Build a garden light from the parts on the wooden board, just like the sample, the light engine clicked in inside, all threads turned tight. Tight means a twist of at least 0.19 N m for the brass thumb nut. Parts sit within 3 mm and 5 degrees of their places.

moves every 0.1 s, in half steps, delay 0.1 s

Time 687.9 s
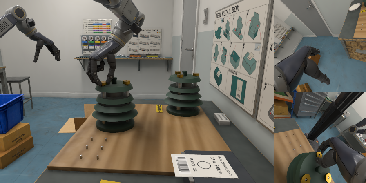C514 R471536418500600500407500464015t515531623i524560624m505562625r490540563l479539557e483471359 L386526510500600500430500428096t515512623i521394624m504394625r487393622l472396602e339524441

R496504498500548500500t507540479i496481492m500479489
R496504498500546500500t508539481i496482493m498479490r500500497l500500498
R497504499500530500500t509535483i496486494m496480491l500500498
Rt511531487i496489496m499483493r500501497l500500498
Rt512526490i497490496m504487494l500501498
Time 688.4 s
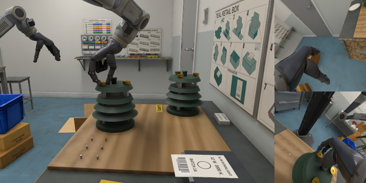C514 R472537418500600500400500497012t509532623i525558624m503562625r490540559l479539554e481474350 L386526509500600500430500428096t515512623i521394624m504394625r487393622l472396602e339524441

R496502501t512523492i497491497m502488495
R497504499500504500500t511519493i497492497m500489495r499501499
R496504498500520500500t511518494i497493497m500490496l500501499
R496504498500532500500t511517495r500501499e493506471
R496502498500524500500t511522492i496490496m500487494r500501499l500501499
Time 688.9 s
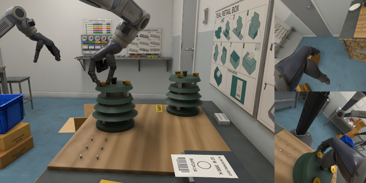C514 R471537418500600500400500507015t511531623i525560624m506563625r490542557l478541552e480475349 L386526510500600500430500428096t515512623i521394624m504394625r487393622l472396602e339524441

R497502499t512528489i496488496m500485493
Rt512531487i496487495m500484492
Rt513534485i496485494m499482492r500501500l500501500
R497502499500504500500
R497502499500514500500t512533485m500483492
